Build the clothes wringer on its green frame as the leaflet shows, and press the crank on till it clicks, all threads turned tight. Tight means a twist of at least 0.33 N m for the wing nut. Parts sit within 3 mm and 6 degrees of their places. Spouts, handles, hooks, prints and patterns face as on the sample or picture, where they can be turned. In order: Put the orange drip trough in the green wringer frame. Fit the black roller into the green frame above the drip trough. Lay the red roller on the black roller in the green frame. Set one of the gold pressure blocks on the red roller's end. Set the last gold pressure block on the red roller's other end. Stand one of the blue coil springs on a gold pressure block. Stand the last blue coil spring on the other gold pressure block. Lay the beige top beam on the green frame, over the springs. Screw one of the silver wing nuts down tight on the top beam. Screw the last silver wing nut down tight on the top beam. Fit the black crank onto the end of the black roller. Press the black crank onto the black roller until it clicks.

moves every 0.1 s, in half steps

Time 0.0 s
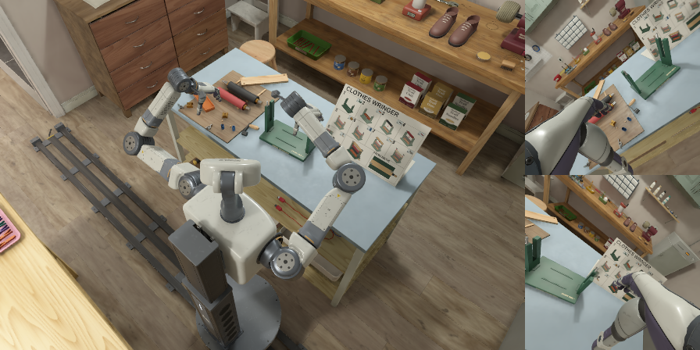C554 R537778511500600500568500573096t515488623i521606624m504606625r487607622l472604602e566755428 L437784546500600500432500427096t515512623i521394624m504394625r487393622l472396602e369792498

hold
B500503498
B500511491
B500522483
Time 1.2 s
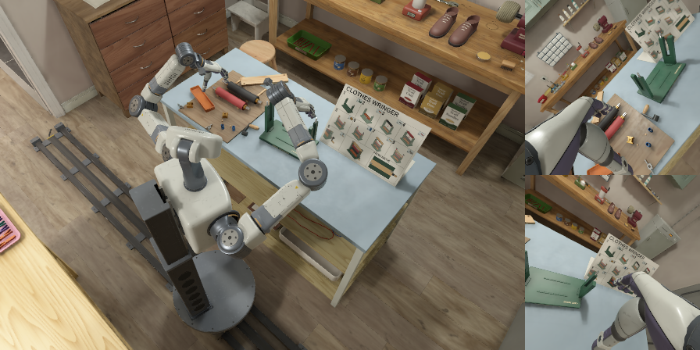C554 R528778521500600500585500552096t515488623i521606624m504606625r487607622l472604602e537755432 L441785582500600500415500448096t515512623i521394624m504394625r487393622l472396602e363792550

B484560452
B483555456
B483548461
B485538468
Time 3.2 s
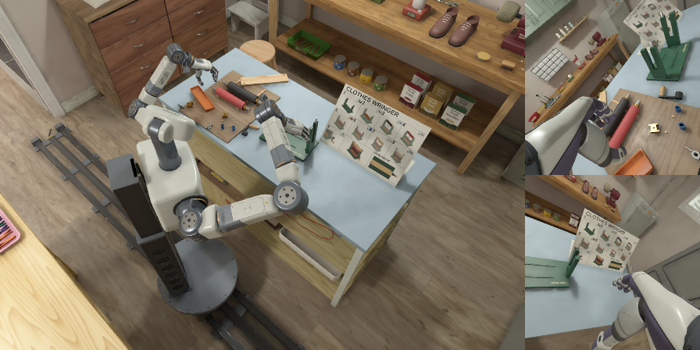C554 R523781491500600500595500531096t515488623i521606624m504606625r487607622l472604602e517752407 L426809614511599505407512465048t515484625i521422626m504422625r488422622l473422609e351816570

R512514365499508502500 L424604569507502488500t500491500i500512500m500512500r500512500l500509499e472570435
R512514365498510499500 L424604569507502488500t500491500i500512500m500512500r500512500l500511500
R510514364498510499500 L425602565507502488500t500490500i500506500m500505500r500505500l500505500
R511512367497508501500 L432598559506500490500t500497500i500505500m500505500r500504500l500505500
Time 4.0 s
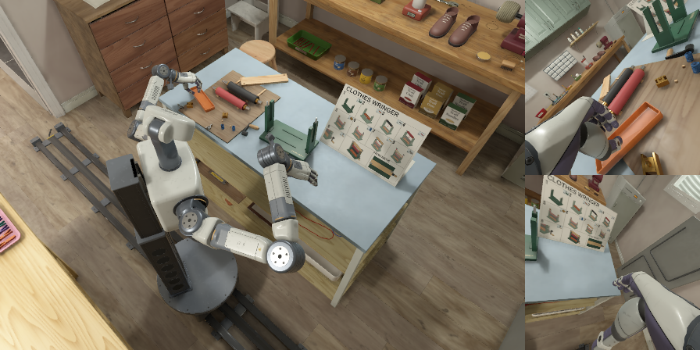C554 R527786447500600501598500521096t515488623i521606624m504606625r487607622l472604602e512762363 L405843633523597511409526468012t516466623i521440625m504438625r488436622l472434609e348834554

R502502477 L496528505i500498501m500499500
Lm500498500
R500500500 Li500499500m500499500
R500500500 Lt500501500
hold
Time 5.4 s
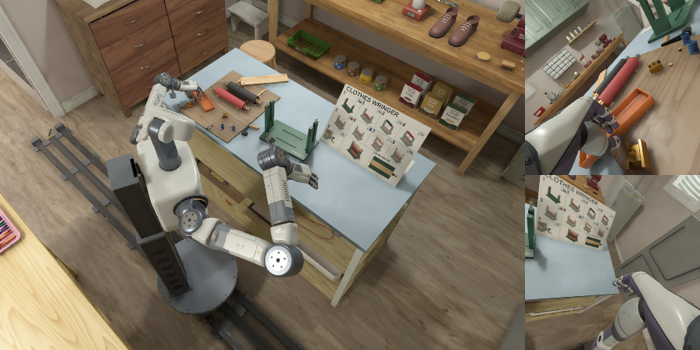C554 R527786445500600500598500521096t515488623i521606624m504606625r487607622l472604602e511763360 L405856634524596512409526468007t515465624i521442626m504442625r488443622l472440609e350840550

Lt500496500i500506500m500505500r500506500l500505500
Lt500495500i500506500m500505500l501505500
Lt500496499i500503499m500500499r500505500l501505500
Lt501490496i499506497m500501499
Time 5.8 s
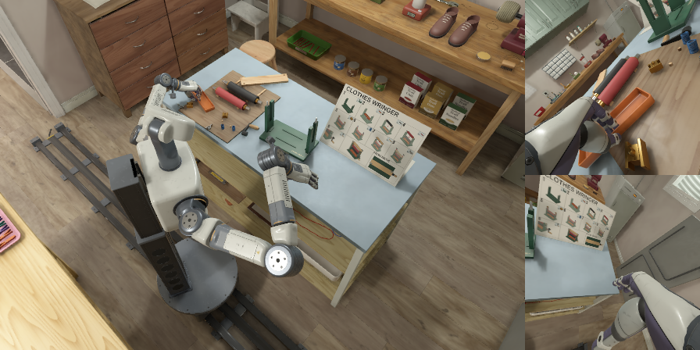C554 R527786445500600500598500521096t515488623i521606624m504606625r487607622l472604602e511763360 L405856634524596512409526468001t515462625i521445627m504448625r487449622l472447609e350840549

Lt502484493i499510495m500502498l500502500
Lt502482493i499508496
Lt502481494i499509496m500504499r501504498l500503500
Lt502483494i499511496m500505499
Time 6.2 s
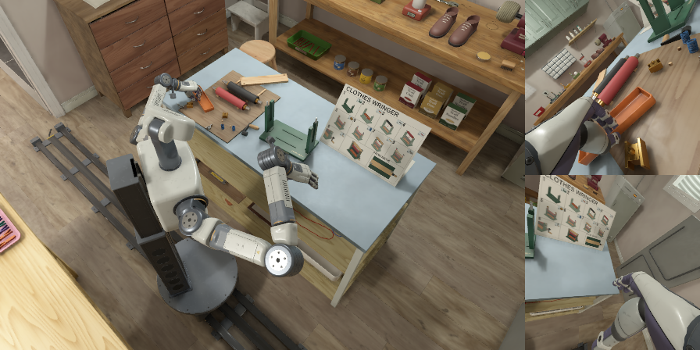C554 R527786445500600500598500521096t515488623i521606624m504606625r487607622l472604602e511763360 L405856634523596512409526468000t515460624i521446626m504447625r487450622l472449609e350840549

Ll500502500
Li500514495m501505498
hold
Le518514503
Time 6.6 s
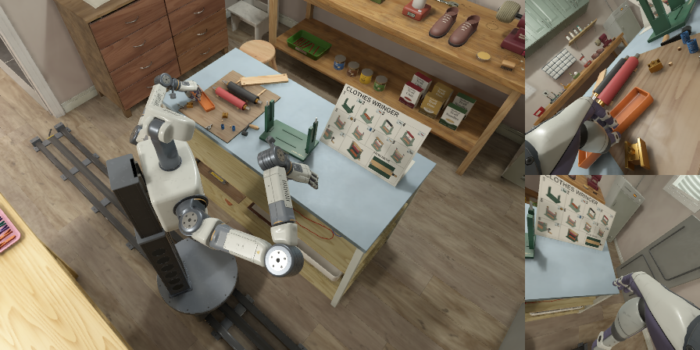C554 R527786445500600500598500521096t515488623i521606624m504606625r487607622l472604602e511763360 L405856634523596512409526468000t516460624i522446627m504448625r488451622l472451609e350840549

Le543532504
Le562544505
Le570542508
Le574536509
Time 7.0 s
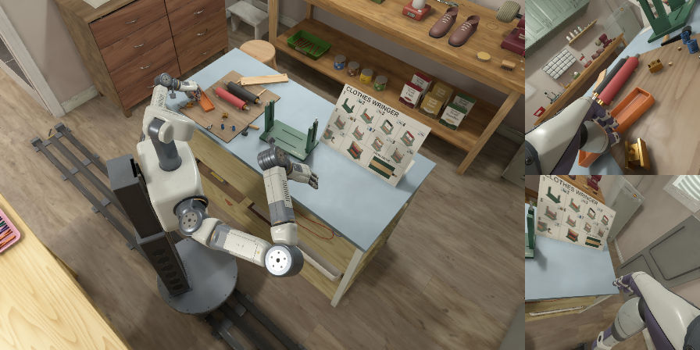C554 R527786445500600500598500521096t515488623i521606624m504606625r487607622l472604602e511763360 L405856634524596512409526468000t516460624i523446626m505449625r488451622l472451609e360847550

Le577530511
Le577524513
Lt500484494r500502499e578520515
Le577514517
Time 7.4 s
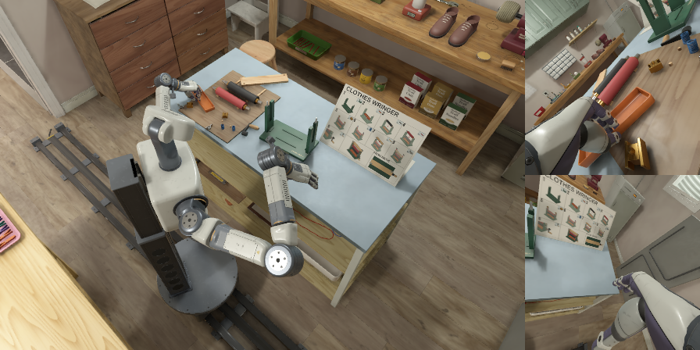C554 R527786445500600500598500521096t515488623i521606624m504606625r487607622l472604602e511763360 L405856634524596512409526468000t516460624i523446626m505449625r488451622l472451609e374852552

Le577508517
hold
Le525500508
hold
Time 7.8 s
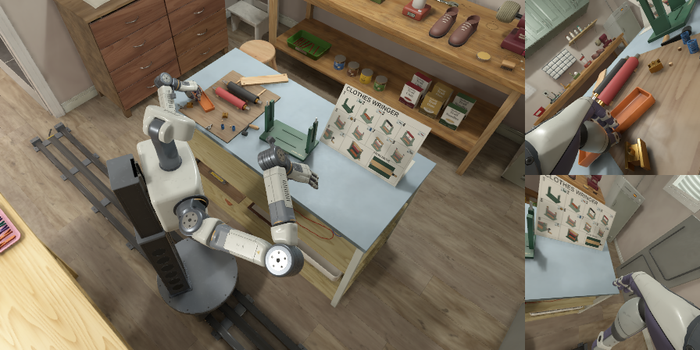C554 R527786445500600500598500521096t515488623i521606624m504606625r487607622l472604602e511763360 L405856634524596512409526468000t516460624i523446626m505449625r487451622l472451609e385853554

hold
hold
L500484500e484494502
L500466500e466488506
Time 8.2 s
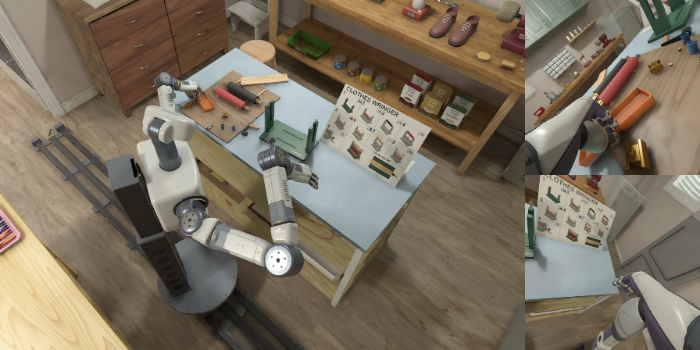C554 R527786445500600500598500521096t515488623i521606624m504606625r487607622l472604602e511763360 L405855634523597512409526468000t516460624i523446626m505449625r487451622l472451609e384853555

L499434502e441476513
L500410500e425462522
L501390498e421446531
L504382495e456446541
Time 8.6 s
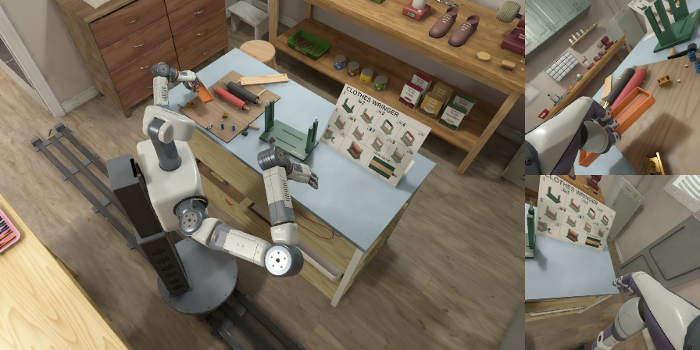C554 R527786445500600500598500521096t515488623i521606624m504606625r487607622l472604602e511763360 L405837634523597512409526468000t516460624i523446626m505449625r487451622l472451609e371846558

L518382488e491454544
L534388479500498500500
L557404464500496500500
L572420453500494500500
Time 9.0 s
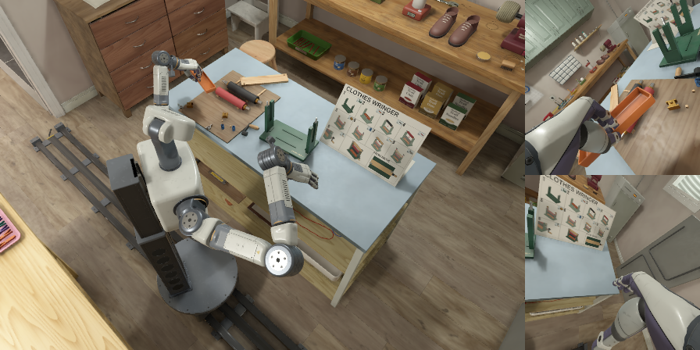C554 R527786445500600500598500521096t515488623i521606624m504606625r487607622l472604602e511763360 L413817629523597512409526466000t516460624i523446626m505449625r487451622l472451609e371838566

L586438444498494499500
L594452440498494499500
L600466436499494497500
L601470434501492498500
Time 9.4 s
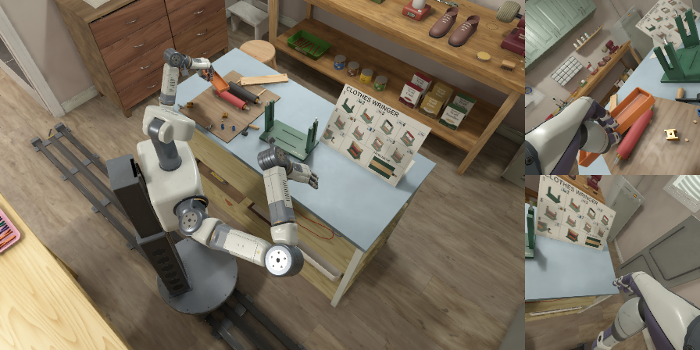C554 R527786445500600500598500521096t515488623i521606624m504606625r487607622l472604602e511763360 L431808618522597513411526462000t516460624i523446626m505449625r487451622l472451609e374837569

L599474433501492498500t499484494i497513494m500505497
L599472433501494498500
L598474435498494499500
L600472436498494499500
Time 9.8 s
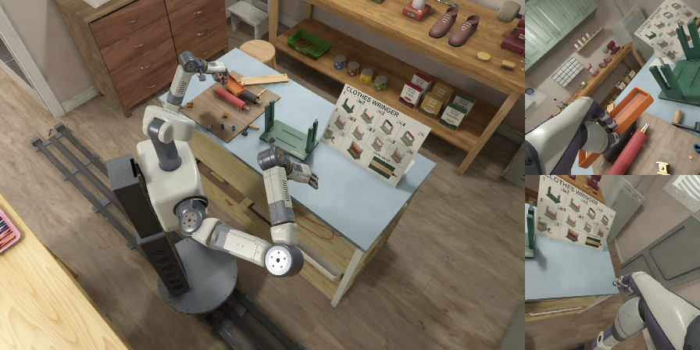C554 R527786445500600500598500521096t515488623i521606624m504606625r487607622l472604602e511763360 L450803605521597514413525458000t515460624i520446626m504449625r487451622l472451609e378833573

L600474436500492500500
L601472434501494498500
L601472434501494498500e532426545
L601472434499494497500e540414546
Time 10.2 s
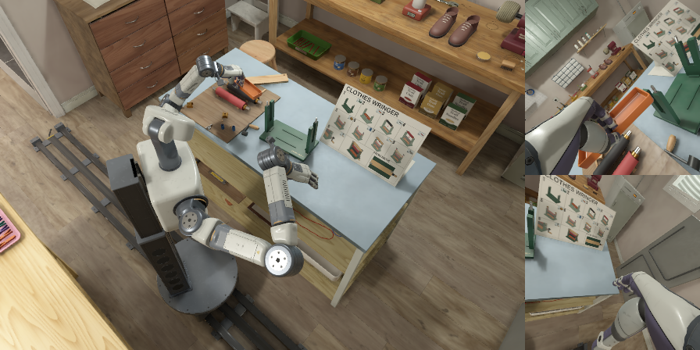C554 R527786445500600500598500521096t515488623i521606624m504606625r487607622l472604602e511763360 L470798593520597515415525454000t515460624i520446626m504449625r487451622l472451609e382820581

L594474440499492497500e556424539
L589478442499492497500e582448526
L591476443499494497500e619478510
L597474439501494498500
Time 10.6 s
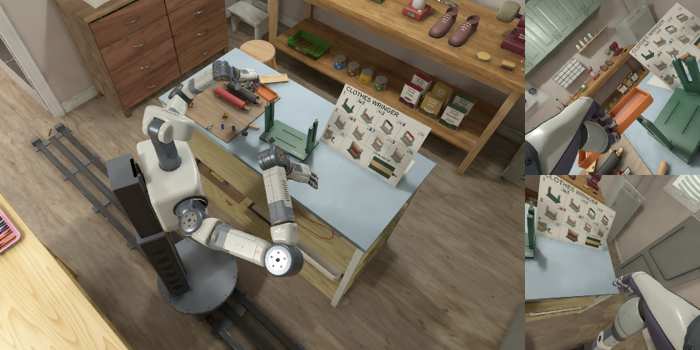C554 R527786445500600500598500521096t515488623i521606624m504606625r487607622l472604602e511763360 L487794581520597516417526450000t515460624i520446626m504449625r487451622l472451609e398809587

L602472437500494500500r500501500
L602472432500494500500
L602482432500492500500
L599496433501492498500
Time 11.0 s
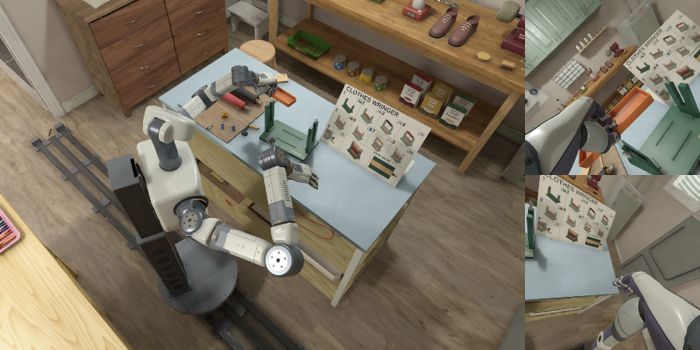C554 R527786445500600500598500521096t515488623i521606624m504606625r487607622l472604602e511763360 L507790569519597517420525446000t515460624i520446626m504449625r487451622l472451609e426807582

L592524439501490498500
L583554447501490498500e560518463
L561584459500490500500e527528476
L540604475500492500500e500542485
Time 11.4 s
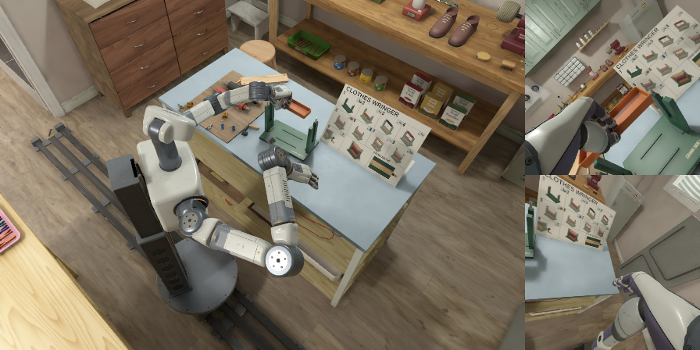C554 R527786445500600500598500521096t515488623i521606624m504606625r487607622l472604602e511763360 L522801559518597518423525441000t515460624i520446626m504449625r487451622l472451609e440809575

L520616488500492500500e478556491
L509622495501492498500e466560493
L501622498501492498500
L498620499500494500500
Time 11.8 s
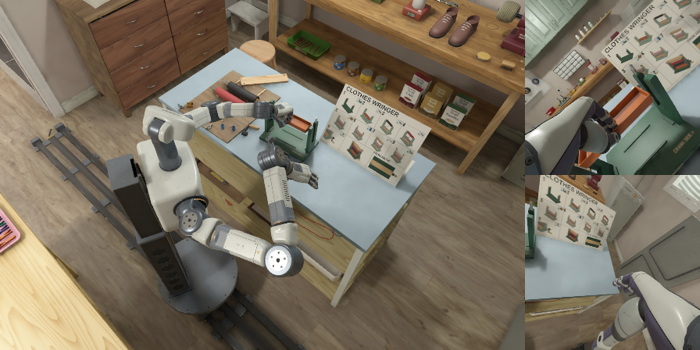C554 R527786445500600500598500521096t515488623i521606624m504606625r487607622l472604602e511763360 L524825558518597519427526437000t515460624i520446626m504449625r487451622l472451609e434820573

L498608499500494500500
L500596500
L500576500
L500558500500498500500
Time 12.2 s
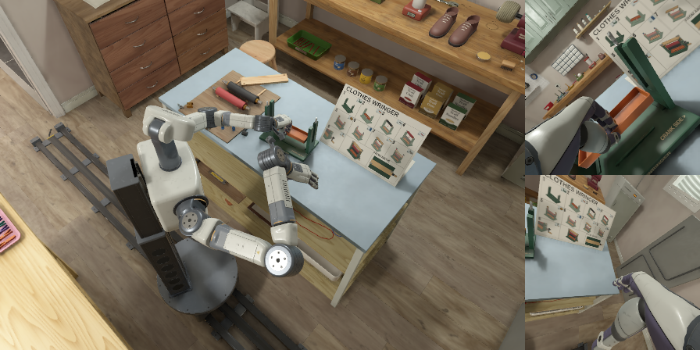C554 R527786445500600500598500521096t515488623i521606624m504606625r487607622l472604602e511763360 L524842558517597520428526435000t515460624i520446626m504449625r487451622l472451609e429829571

L500532500
hold
hold
hold
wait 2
